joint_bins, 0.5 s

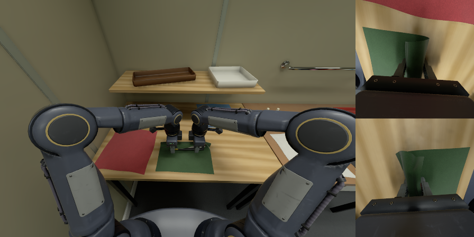R joints -14 25 11 103 -26 64 -50, 416 -98 16, 0 0 -100, -100 2 0, 30. L joints -25 32 9 97 -24 65 -45, 419 25 17, 0 0 -100, 100 -2 0, 42. Torso joints 309. Base. Head 0 42. Camera 56 0 549, 74 0 -67, 0 -100 0

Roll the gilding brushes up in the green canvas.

128 128 128 128 128 128 128 62 126 122 130 120 131 142 126 97 128 128 128 128 128 128
